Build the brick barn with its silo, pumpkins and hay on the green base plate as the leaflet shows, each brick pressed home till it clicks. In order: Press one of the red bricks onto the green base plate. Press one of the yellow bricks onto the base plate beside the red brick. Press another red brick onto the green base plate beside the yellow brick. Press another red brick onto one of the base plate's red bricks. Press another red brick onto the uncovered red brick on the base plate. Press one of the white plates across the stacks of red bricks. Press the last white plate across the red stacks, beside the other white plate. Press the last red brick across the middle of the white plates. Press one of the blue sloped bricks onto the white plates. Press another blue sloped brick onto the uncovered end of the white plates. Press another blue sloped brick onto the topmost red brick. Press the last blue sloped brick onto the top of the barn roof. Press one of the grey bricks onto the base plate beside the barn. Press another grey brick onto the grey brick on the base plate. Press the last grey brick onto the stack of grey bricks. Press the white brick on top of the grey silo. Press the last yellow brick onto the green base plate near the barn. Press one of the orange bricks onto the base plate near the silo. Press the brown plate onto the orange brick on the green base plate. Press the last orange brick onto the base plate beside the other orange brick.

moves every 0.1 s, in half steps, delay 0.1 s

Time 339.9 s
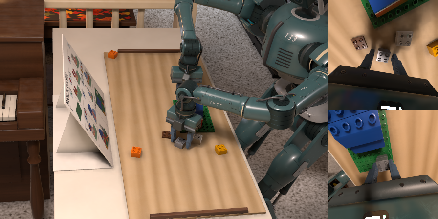C537 R545791660500600500401500488030e541716733 L542797602500600500586500449048e610735571

R502504496 L499500499500500500460
R503504500 L500500500500500500463
R500508506
R498520504
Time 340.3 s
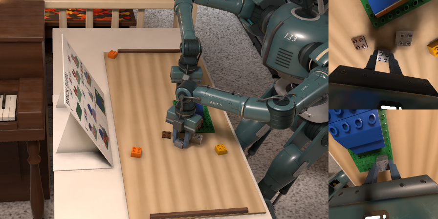C537 R545791660500600500401500488030e541716732 L542797602500600500586500449031e610735571

R499532501
R500532500
hold
hold
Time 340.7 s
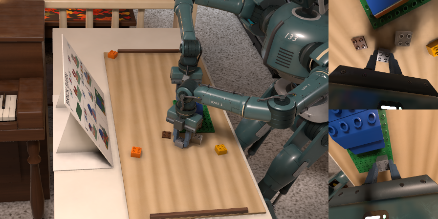C537 R545792660499600500401499488030e541717732 L542797603500600500586500449030e610735571

hold
L497502500
L494504500
hold
L496502498
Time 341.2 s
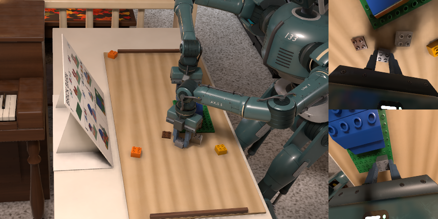C537 R545792660499600500401499488030e541717732 L542797603500600500586500449030e610735571

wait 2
R500516500
R500504500501500499512
R500502500
hold
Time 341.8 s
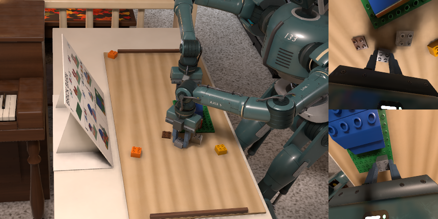C537 R545792660500600500401500488035e541717732 L541797602500600500586500449030e610735571

R500498500
R500494500 L500498500
R497474503 L500480500
R493452510500502500500 L500454503500498500500
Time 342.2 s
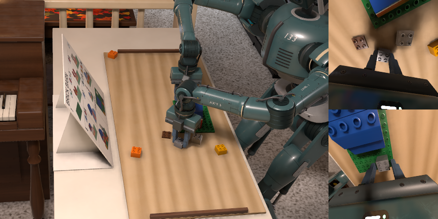C537 R545792660500600500401500488042e541717732 L541797602500600500586500449030e610735571

R469440540500514500500 L501422513500494500500
R442444573500526500500e507486537 L502402528500490500500e491448508
R421460597500532500500e517486593 L502398558499482499500
R415478605497534500506e523492596 L505408582499474499500
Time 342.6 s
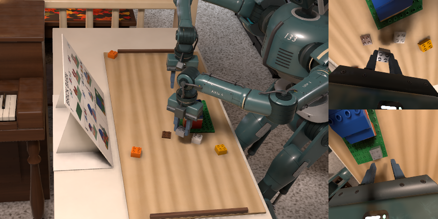C537 R539781668500600501400500497042e543712741 L541783605499600500588501453030e609728571

R421494600497532500500 L507428602501468499500
R433508583500528500500 L508448615501464499500
R452522557503520500500 L508476621499460499500
R472528534503512500500 L507496626500458500500e458490566
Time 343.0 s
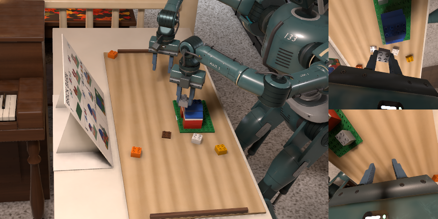C537 R523779688500600499402500520048e547713758 L543767625500600500596500473030e602720580

R488520514 L507520623500458500500e462500568
L508540612500462500500e465510568
L507560591500470500500
L504568564501478501500
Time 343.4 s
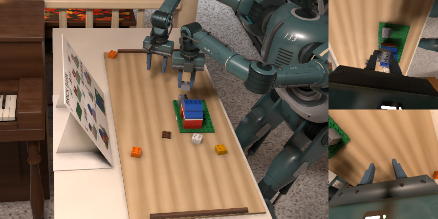C537 R519783692500600500403500525048e547715760 L544770651500600499600500502030e594720595

L503562536503488500500
L501546516
R500500500 L500524506500498500500
L500510500
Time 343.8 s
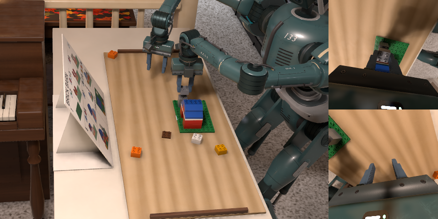C537 R519783692500600500403500525048e547714760 L545782660500600501599500512030e591726600

hold
hold
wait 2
L503498500
hold
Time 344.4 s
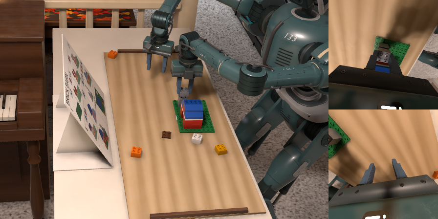C537 R519783692500600500403500525048e547714760 L545783660500600500599500513030e591727600

hold
hold
L499510499
L497518497
L496516501
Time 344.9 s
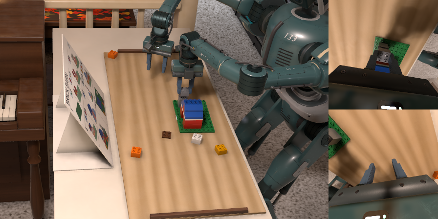C537 R519783692500600500403500525048e547714760 L545784660500600500599500513030e591727600

L494506503
L499504499
L502502493
L504502496
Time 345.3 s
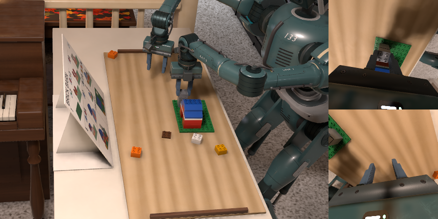C537 R519783692500600500403500525048e547714760 L544785660500600500599500513030e591728601

L506502500
L501504504
L497504506
L497504500
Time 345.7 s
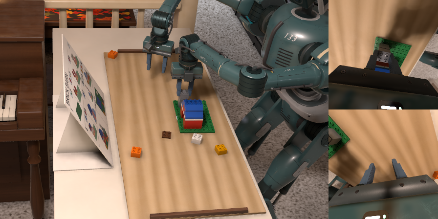C537 R519783692500600500403500525048e547714760 L545785660500600500599500513030e591728600

L500506494
L502520496
L501532499e500508500
L500530500
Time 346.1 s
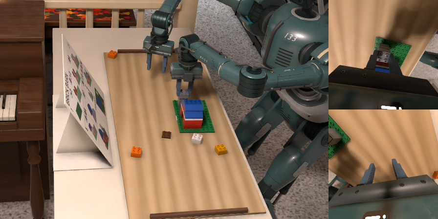C537 R519782692500600500403500525048e547714760 L545786660500600501599500513030e591728600

hold
hold
L500514500
L500502500499500499512
L500500500
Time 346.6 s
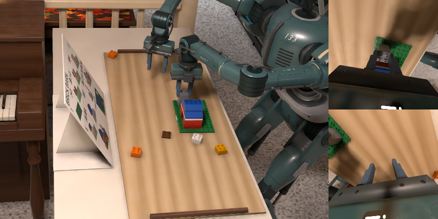C537 R519782692500600500403500525048e547715760 L545786660500600500599500513030e591728600

hold
hold
L500494500
L500476500
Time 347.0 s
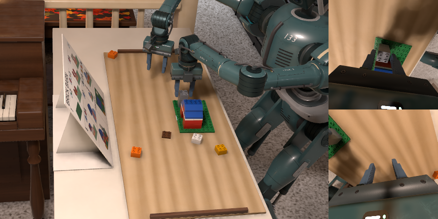C537 R519782692500600500403500525048e547715760 L545786660500600500599500513042e591728600

R500498497 L503454494
R506484486 L514434468500498500500
R514468468 L528426439500494500500
R528456436 L542440410500492500500e546468411
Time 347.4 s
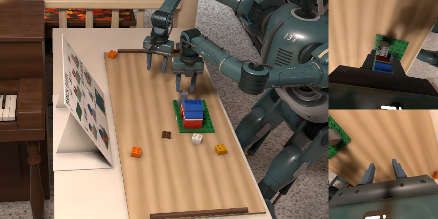C537 R519781691500600500403500525048e547714760 L546778658500600500599500513042e592724598

R539454410 L551462393500492500506e559476402
R547458389 L556482381501490499500
R552466382 L558496377500490497500
R553470378e495474394 L559504378500490497500
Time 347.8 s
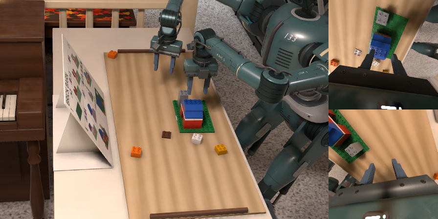C537 R527772674500600501403500525048e544709746 L556768636499600500598501520048e604719578

R553478378e502478387 L558510379499490499500
R552486376e509488386 L558516379500490500500
R554496375e516500385 L559522381500490500500
R555506376e525506382 L557528382499490499500
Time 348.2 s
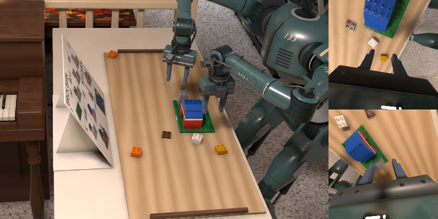C537 R538767648500600501403500525048e545705722 L568770611499600500596500527048e624721560

R553518378 L554532388499490499500
R550538383 L548536402499492499500
R546556393497500500500 L540536417500494500500
R533574418 L527534443500496500500
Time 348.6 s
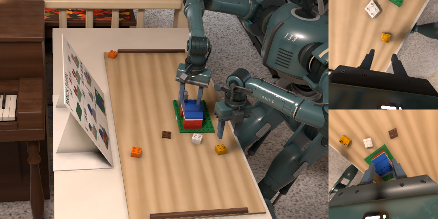C537 R549771623500600501403500525048e551708697 L579776588500600500594500533048e645725551

R521582446 L516530467
R510572472 L506518486499498499500
R502554487
R499530496
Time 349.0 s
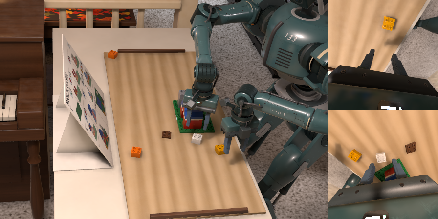C537 R555786610500600500403500525048e558718684 L583782579500600500594500535048e653728550

L500500500
hold
hold
R499500501
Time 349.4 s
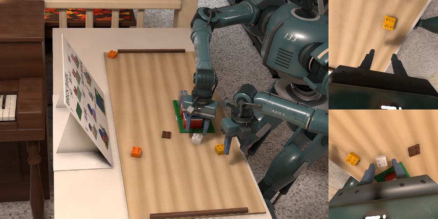C537 R555790609500600500403500525048e558721683 L583782579500600500593500535048e653728550

R501502501500502500500
R506506503500504500500
R511514503500506500500
R510518502500506500500
R507520502500504500500
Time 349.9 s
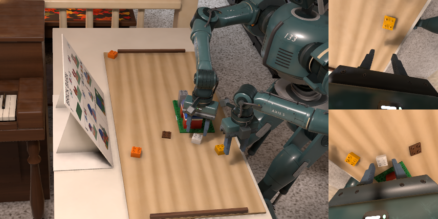C537 R556791610500600500404500528048e557721684 L583782579500600500593500536048e653728550

R504524502
R501530501500502500500
R500526500
R500516500
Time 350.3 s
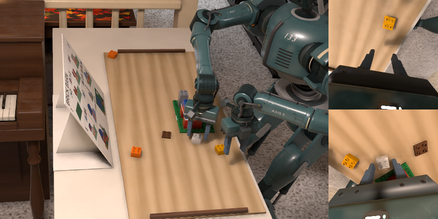C537 R557796610500600500405500530048e557723683 L583782579500600500593500536048e653728550

R500506500
hold
R500500500500500500460
R500500500500500500460
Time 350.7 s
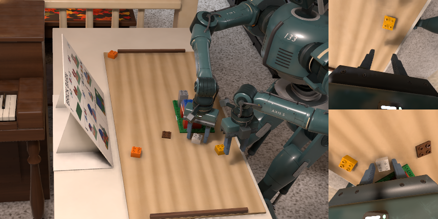C537 R557798610500600500405500530048e557725683 L583782579500600500593500535048e653728550

R500500500500500500460
R500500500500500500462
hold
hold
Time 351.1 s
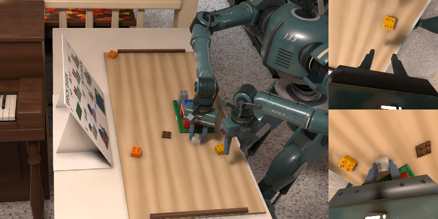C537 R557798610500600500405500530031e557725683 L583782579500600500593500535048e653728550

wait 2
R500476500
R499446501 L500500503
R497410508500498500500 L495492513
R496392522501494499500 L487486528
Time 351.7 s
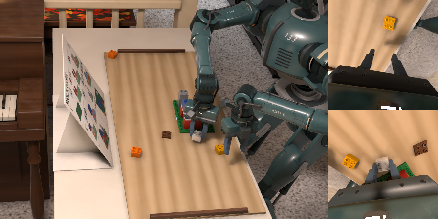C537 R557793610500600500405500530030e557722684 L583782579500600500593500536048e653728550

R488390552501486499500 L477494549
R481404583500480500500 L470510565
R473432609500474500500e459446609 L469524567e441498516
R471464625501470499500 L475530556
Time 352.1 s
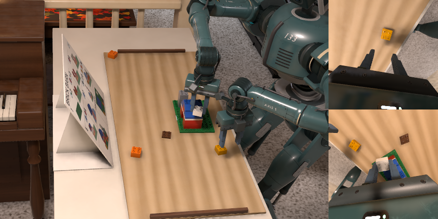C537 R554772620500600499402500522030e552709695 L579782588500600500594500535048e645728551

R469496632501468499500 L483530537
R469520629501468499500 L491528522
R473540612503472500500 L497516508
R479552590503478500500 L499506501
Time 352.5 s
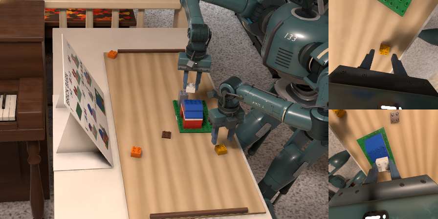C537 R548768646500600499400500500030e545705721 L575788597500600500593500536048e637729554

R488554558501486499500
R492544529
R497526511500498500500
hold
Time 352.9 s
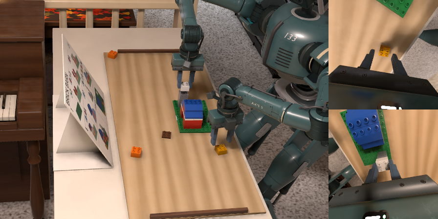C537 R545778660501600500401500489030e542711734 L575789597500600500593500536048e636730554

hold
hold
R501510501 L506514500500502500500
R504518502 L508528500
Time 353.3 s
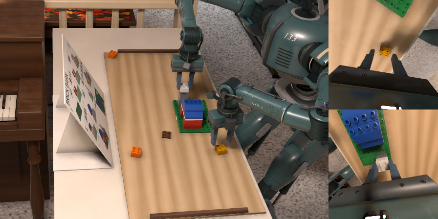C537 R545779660500600499401500488030e542711734 L575789597500600500594500535048e636730554

R504516499501498499500 L506538500500502500500
R503506497 L501536499
R501504501500500500500 L500528500
R500502506 L500516500
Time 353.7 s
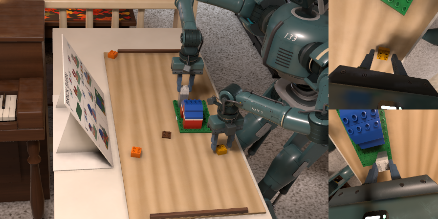C537 R545782660500600500401500488030e542712734 L576795597500600500594500534048e637733554

R496504504
R494504500 L500502500500500500460
R499504496 L499500499500500500460
R503504494 L499500499500500500460
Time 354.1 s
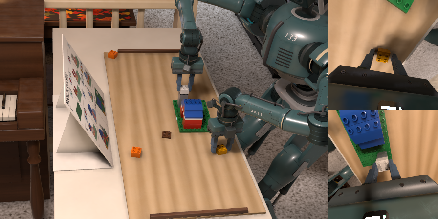C537 R545782660500600500401500488030e542713734 L576797597500600500594500534047e637733554

R503504500 L500500500500500500462
R500506506 L500500500
R498520504e500502500
R500532500
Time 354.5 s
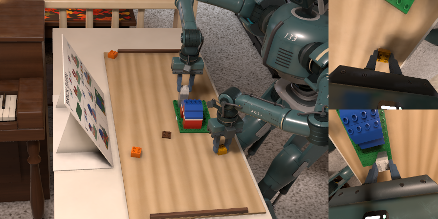C537 R545782660500600500401500488030e542713734 L576797597500600500594500534030e637733554

R500530500
hold
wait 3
L496502498
hold
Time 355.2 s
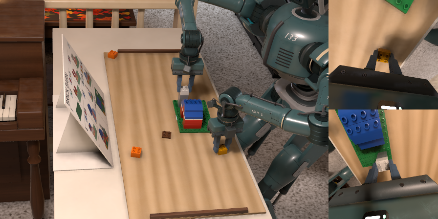C537 R545783660500600499401500488030e542712734 L576797597500600500594500534030e637734554

L496502498
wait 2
R500516500
R500504500501500499512
R500500500
